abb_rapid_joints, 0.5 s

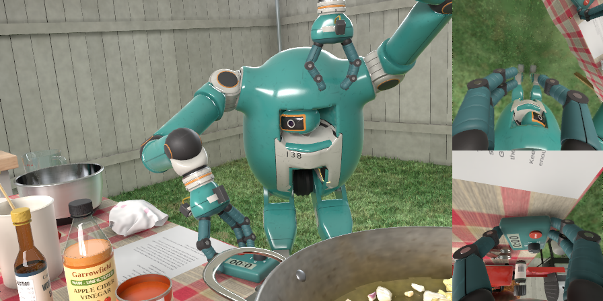R joints 74 50 -25 78 -109 84 62, 650 -212 23, 23 36 -90, -84 54 0, 74, tips 0 -49 145, 12 42 147, -12 42 147. L joints 148 51 -81 94 -57 97 -13, 439 27 321, 0 -1 -100, 1 -100 1, 32, tips 0 25 145, 12 -24 147, -12 -24 147. Torso joints 369. Camera 1466 -148 401, -98 -7 -20, -6 99 -9
T_ROB_R: MoveAbsJ [73.9,49.7,-25.0,78.3,-109.1,83.7,61.8], vmax, fine, tool0;
T_ROB_R: g_MoveTo 73.9;
T_ROB_R: Set_thumb [0.0,-48.9,145.3];
T_ROB_R: Set_index [11.5,42.0,146.5];
T_ROB_R: Set_middle [-11.5,42.1,146.5];
T_ROB_L: MoveAbsJ [148.0,51.1,-81.4,93.6,-56.5,97.4,-12.5], vmax, fine, tool0;
T_ROB_L: g_MoveTo 32.4;
T_ROB_L: Set_thumb [0.0,25.3,145.3];
T_ROB_L: Set_index [11.5,-24.2,146.8];
T_ROB_L: Set_middle [-11.5,-24.2,146.8];
Set_torso [369.3];

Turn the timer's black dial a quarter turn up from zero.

T_ROB_R: MoveAbsJ [73.0,57.4,-23.2,91.0,-109.4,86.3,61.6], vmax, fine, tool0;
T_ROB_R: g_MoveTo 58.9;
T_ROB_R: Set_thumb [0.0,-20.1,141.2];
T_ROB_R: Set_index [11.5,19.5,143.4];
T_ROB_R: Set_middle [-11.5,19.6,143.4];
T_ROB_L: MoveAbsJ [144.0,51.8,-83.0,99.9,-60.2,74.2,21.1], vmax, fine, tool0;
T_ROB_L: g_MoveTo 32.8;
T_ROB_L: Set_thumb [0.0,26.1,145.8];
T_ROB_L: Set_index [11.5,-24.7,147.1];
T_ROB_L: Set_middle [-11.5,-24.7,147.1];
